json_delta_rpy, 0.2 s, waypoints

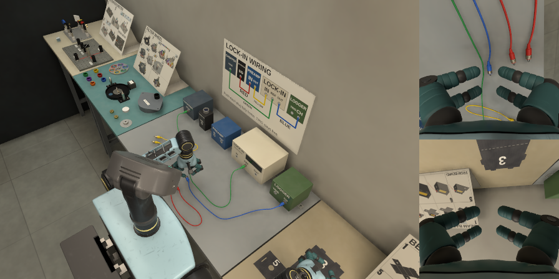R 475 -334 194, 81 -11 -57, 14 99 1, 24, tips 19 -20 109, 19 20 109, -19 19 109, -19 -20 109. L 384 330 80, 1 1 -100, -93 37 0, 24, tips 19 20 109, 19 -20 109, -19 -19 109, -19 20 109. Base. Camera -55 -416 1194, 42 56 -72, 80 -60 0

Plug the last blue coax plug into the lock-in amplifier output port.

{"right": {"position": {"x": 0.7, "y": 5.9, "z": 1.6}, "rotation": {"roll": -0.2, "pitch": 0.5, "yaw": 0.2}, "grip": 0.22, "thumb": {"thumb_x": 0.0, "thumb_y": -0.5, "thumb_z": -0.2}, "index": {"index_x": 0.0, "index_y": 0.1, "index_z": 0.0}, "middle": {"middle_x": 0.0, "middle_y": 0.6, "middle_z": 0.1}, "ring": {"ring_x": 0.0, "ring_y": -0.9, "ring_z": 0.0}}, "left": {"position": {"x": -0.1, "y": 4.8, "z": -2.0}, "rotation": {"roll": -0.3, "pitch": 0.3, "yaw": 0.0}, "grip": 0.23, "thumb": {"thumb_x": 0.0, "thumb_y": 1.4, "thumb_z": -0.4}, "index": {"index_x": 0.0, "index_y": -0.9, "index_z": 0.0}, "middle": {"middle_x": 0.0, "middle_y": -0.7, "middle_z": 0.0}, "ring": {"ring_x": 0.0, "ring_y": 0.3, "ring_z": 0.1}}, "base": {"forward": 0.4, "left": -1.0, "turn_left": 0.0}}
